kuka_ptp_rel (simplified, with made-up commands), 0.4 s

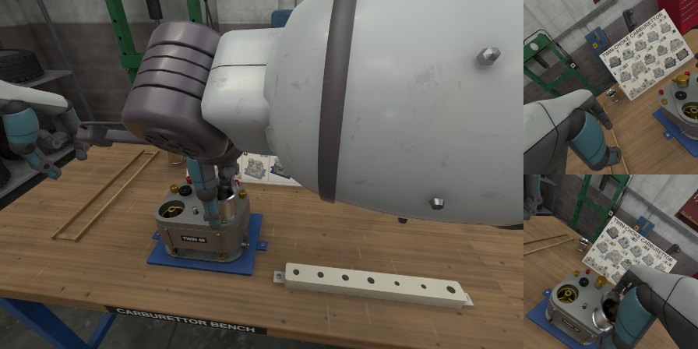R joints 147 39 -99 121 68 -76 81, 693 -19 1001, 4 1 -100, 99 10 4, 53, tips 21 8 153, 22 108 154, 9 54 92. L joints 152 66 -100 120 76 -75 54, 702 279 1043, 1 0 -100, -100 3 -1, 23, tips 22 -28 153, 22 -89 155, 9 -54 92. Torso joints 296. Camera 385 -147 1284, 80 14 -59, 16 -99 -1

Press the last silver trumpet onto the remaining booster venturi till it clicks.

R: PTP_REL {A1 2.21, A2 -0.10, A3 0.54, A4 -0.96, A5 2.77, A6 -0.32, A7 -1.36}
R: GRIP(51.8)
R: SET_thumb({thumb_x -0.1, thumb_y 3.0, thumb_z 0.1})
R: SET_index({index_x 0.0, index_y -2.4, index_z 0.0})
R: SET_middle({middle_x 0.0, middle_y -0.1, middle_z 0.9})
L: PTP_REL {A1 -1.47, A2 -2.87, A3 -0.69, A4 -3.84, A5 -1.48, A6 1.22, A7 0.80}
L: GRIP(33.4)
L: SET_thumb({thumb_x -0.3, thumb_y 8.4, thumb_z 0.0})
L: SET_index({index_x -1.0, index_y -7.9, index_z 0.0})
SET_torso({t1 -1.4})
